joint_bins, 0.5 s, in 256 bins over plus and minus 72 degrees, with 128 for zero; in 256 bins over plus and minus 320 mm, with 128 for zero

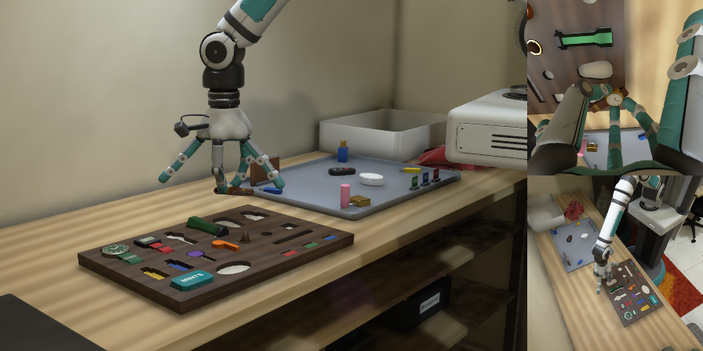R joints -17 41 97 0 42 87, 598 161 865, 0 -1 -100, 34 -94 1, 25, tips 0 -22 147, 113 -37 129, 12 16 147, -12 16 147, -112 -37 129. Torso joints 680. Base. Camera -108 1140 1179, 52 -82 -24, -85 -53 -1

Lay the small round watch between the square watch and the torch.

110 142 107 128 135 188 17 128 128 128 128 128 128 128 128 128 128 128 128 128 128 128 128 128 128 128
